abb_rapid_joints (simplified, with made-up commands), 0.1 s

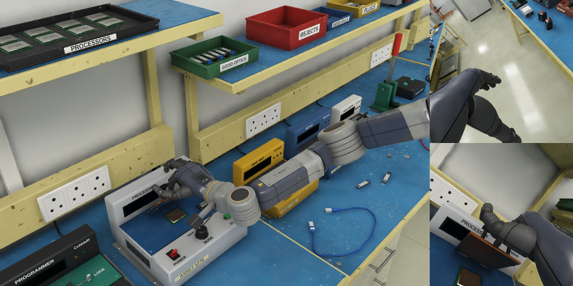R joints 64 58 -78 50 -26 -75 100, 482 -723 152, 0 -69 -73, 0 -73 69, 0, tips 79 75 78, 21 53 125, 4 102 125, -13 103 122, -29 101 104. L joints 20 105 -71 99 -107 94 -95, 473 -9 386, -2 -18 -98, -100 -7 3, 96, tips 15 12 123, 21 -106 124, 4 -106 125, -13 -107 122, -28 -104 102. Torso joints 623. Camera 979 -38 836, -57 -61 -54, -72 69 -2
T_ROB_R: MoveAbsJ [64.0,57.5,-78.1,50.2,-25.5,-74.5,100.1], v10, fine, tool0;
T_ROB_R: g_MoveTo 0.0;
T_ROB_R: Set_thumb [78.8,75.0,78.3];
T_ROB_R: Set_index [21.1,52.9,125.0];
T_ROB_R: Set_middle [4.0,102.5,125.3];
T_ROB_R: Set_ring [-12.5,102.6,121.7];
T_ROB_R: Set_little [-28.8,101.5,103.6];
T_ROB_L: MoveAbsJ [19.8,104.8,-70.5,98.9,-107.0,93.9,-94.9], v10, fine, tool0;
T_ROB_L: g_MoveTo 96.0;
T_ROB_L: Set_thumb [15.0,12.0,123.1];
T_ROB_L: Set_index [21.1,-105.6,124.2];
T_ROB_L: Set_middle [4.0,-106.2,125.3];
T_ROB_L: Set_ring [-12.6,-106.9,121.5];
T_ROB_L: Set_little [-28.2,-104.4,102.2];
Set_torso [623.3];

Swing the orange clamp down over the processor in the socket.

T_ROB_R: MoveAbsJ [63.1,54.5,-79.8,51.4,-29.3,-77.8,103.3], v200, fine, tool0;
T_ROB_R: Set_thumb [79.1,75.1,78.4];
T_ROB_R: Set_index [21.2,54.2,124.9];
T_ROB_R: Set_middle [3.9,102.3,125.3];
T_ROB_R: Set_ring [-12.6,102.7,121.6];
T_ROB_R: Set_little [-26.9,101.5,103.6];
T_ROB_L: MoveAbsJ [19.7,104.8,-70.6,98.8,-107.0,93.9,-94.9], v10, fine, tool0;
